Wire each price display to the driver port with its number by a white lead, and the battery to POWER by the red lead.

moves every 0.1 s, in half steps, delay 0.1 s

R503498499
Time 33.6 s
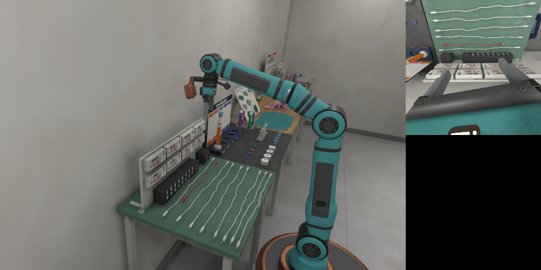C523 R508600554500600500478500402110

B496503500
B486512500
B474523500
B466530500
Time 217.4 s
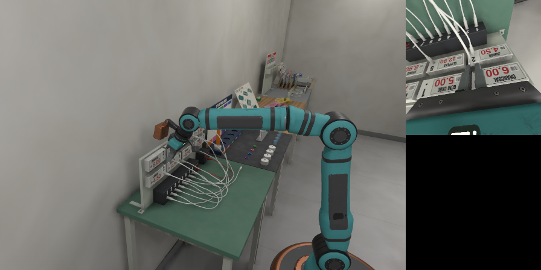C523 R465643514461590519457500410009

R485496508
R480496510
R474498512
R472498513
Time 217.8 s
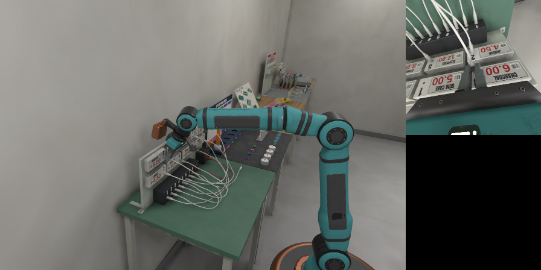C523 R463643515462591518457500410009

R472498513
R474498512
R483498508
R492498503
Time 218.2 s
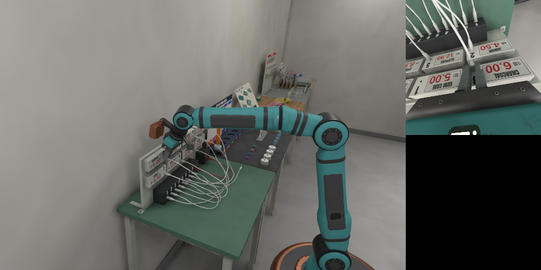C523 R461643516464592518457501410010

R501498498
R503498499
hold
hold
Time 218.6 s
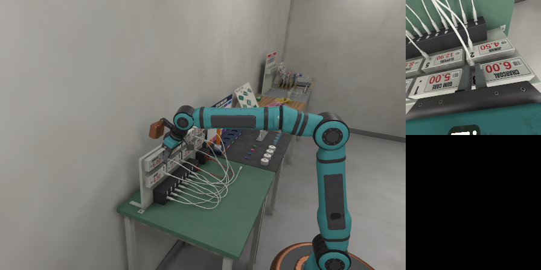C523 R461643516463591518457500410009

hold
hold
R500498500501500503515
hold
hold
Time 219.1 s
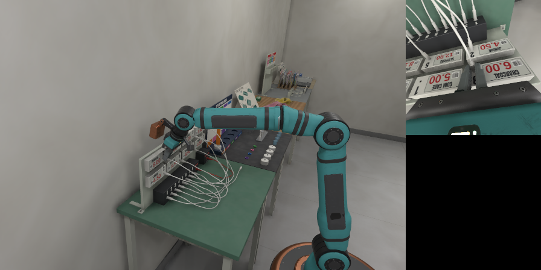C523 R461643516462590518457500410024

R503496499
R511490496
R527480489500506500500
R550466479500512500500
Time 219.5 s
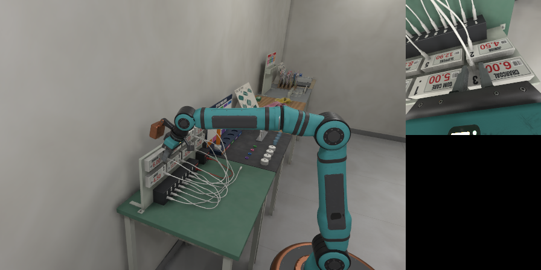C523 R461642516461590519457500410024

R572454469500518500500
R590446467500522500500
R608448471500528500500
R619458485500532500500
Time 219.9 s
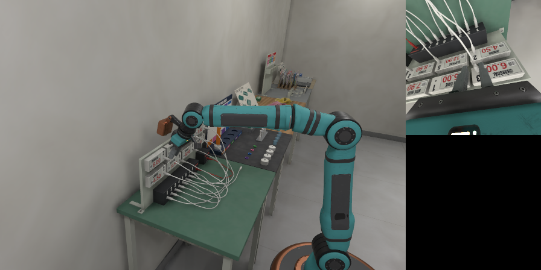C523 R474635511463590523447500415024

R629474507500536500500
R630492528500538500500
R627510544500540500500
R625522554501538498500
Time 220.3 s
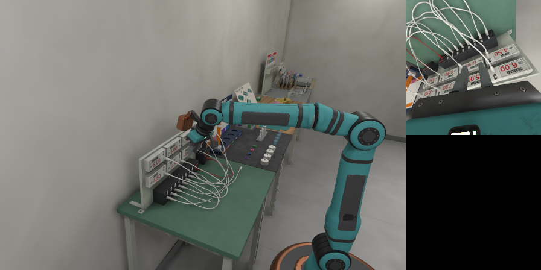C523 R495631512468590530430499428024

R622528559499538497500
R622530561499538497500
R621530563500538500500
R621530563501536498500
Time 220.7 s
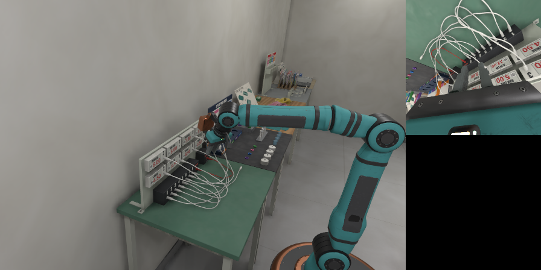C523 R516636522476590536416499446024

R620530565501536498500
R616532569501538498500
R609534578501540498500
R603534588501540498500
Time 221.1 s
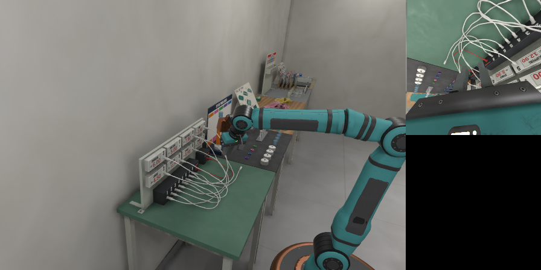C523 R536642533485590540406499466024

R591534598501538498500
R582536604500538500500
R569538612500538500500
R563538615501538498500
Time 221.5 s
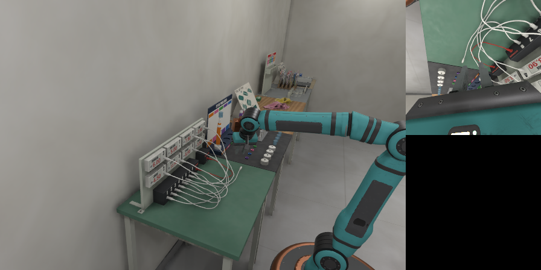C523 R550647547493590542401500485024

R558538617501536498500
R558538617501538498500
R557540619501538498500
R549550613501538498500
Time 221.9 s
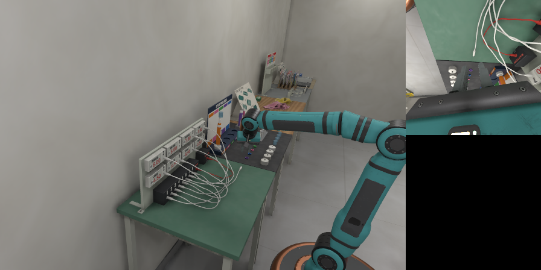C523 R562655569504591542401500511024

R536564603500540500500
R515580582502536501500
R494590555503528499500
R479592532503518499500
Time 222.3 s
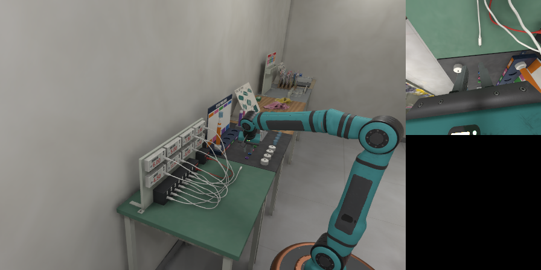C523 R567667586513591540405500533024

R472584518501510498500
R474570512
R479558508500502500500
R484540506
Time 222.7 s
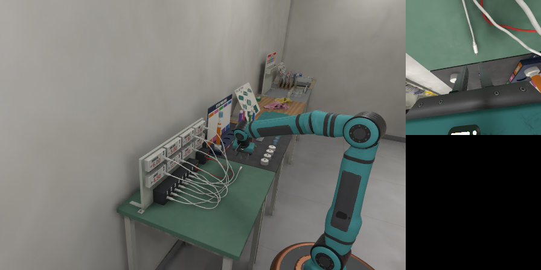C523 R563681590517591539408501538024

R492522503
hold
R501500498
hold
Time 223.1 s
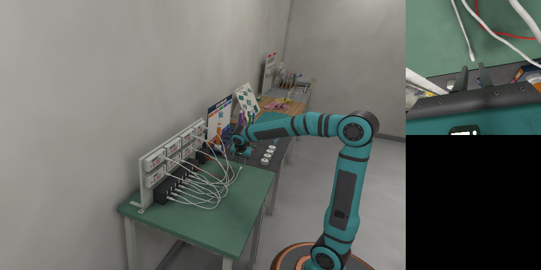C523 R561686591517591539408500539024

hold
R501512498
R501526498
R501538498
R504538497
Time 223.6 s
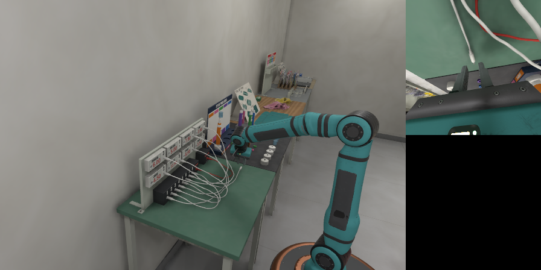C523 R561689591517591539408500539024

R502532496
R502524496
R501514498
hold
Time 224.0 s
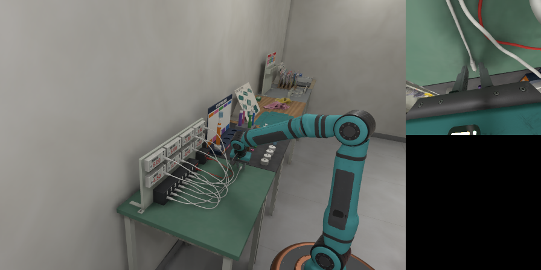C523 R561694590517591539408500539024

hold
hold
R501498498500502500476
hold
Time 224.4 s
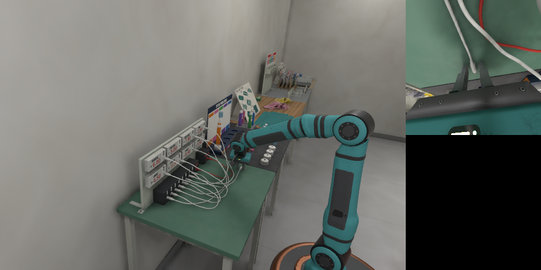C523 R561695591517591539408500539016

hold
hold
R504494497
R507476494
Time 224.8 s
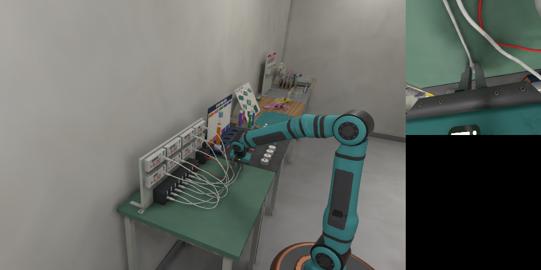C523 R561695591517591539408500540009

R512454493
R518424491500498500500
R523404489500496500500
R526388488500492500500
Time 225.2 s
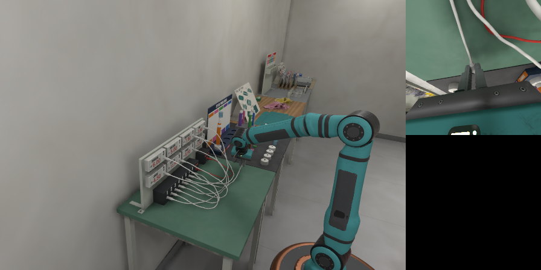C523 R564685589517591539408500539009

R528380482500486500500
R526388464500474500500
R522402439500464500500
R514430409502460501500
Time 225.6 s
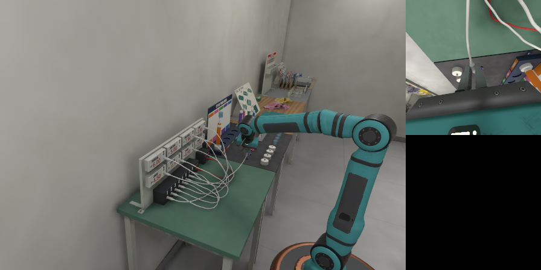C523 R568666584511591541403500526009

R506454388500458500500
R499476374500460500500
R496486370499460502500
R495490368499460502500
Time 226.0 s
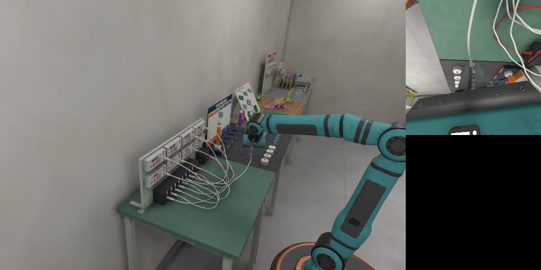C523 R568660564501590543400500502009

R493490369497460501500
R481488376498458499500
R464486388497456501500
R439482414497456501500
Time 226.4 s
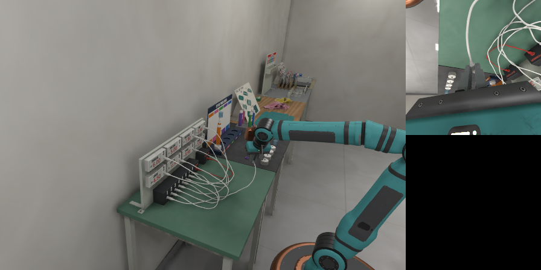C523 R565658543491590542403501477009

R413478440497456501500
R390474471497456501500
R375472493499458502500
R370472508499458502500
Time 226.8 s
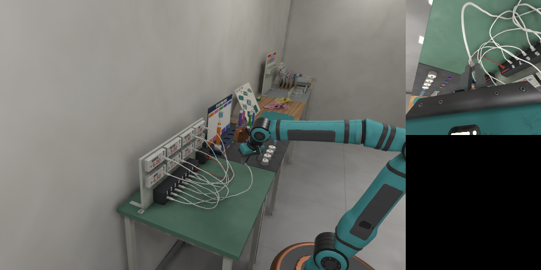C523 R551654535482591538410501455009

R369470512499460502500
R368470513499460502500
R370470514499462502500
R369470516499462502500
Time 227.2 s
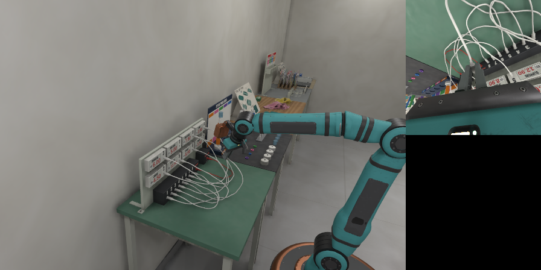C523 R526649538472591531426500433009

R370470514501462503500
R372472513501462503500
R380472512502462501500
R390474513500466500500
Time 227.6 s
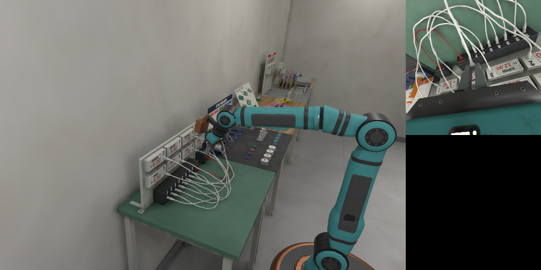C523 R503644540466591524443500418009

R401478513499470502500
R415486516499478502500
R432494519499484502500
R447500519
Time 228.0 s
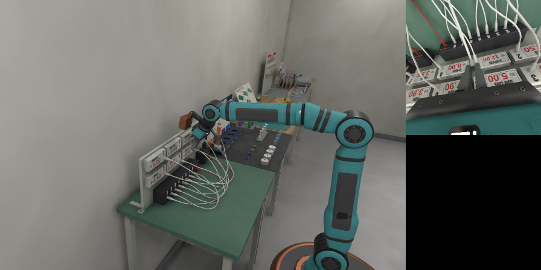C523 R488642543462591519456500410009

R459502516
hold
R491498505
R500496500
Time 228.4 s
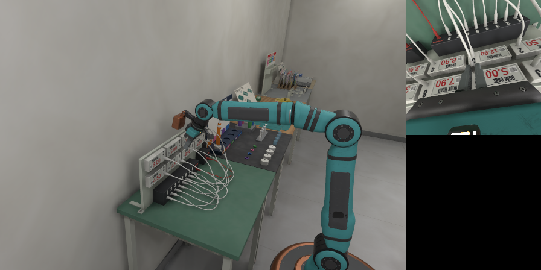C523 R482642545462591518457500410009

hold
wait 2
R496498503502500501500
R491500505501500503500
R489500506
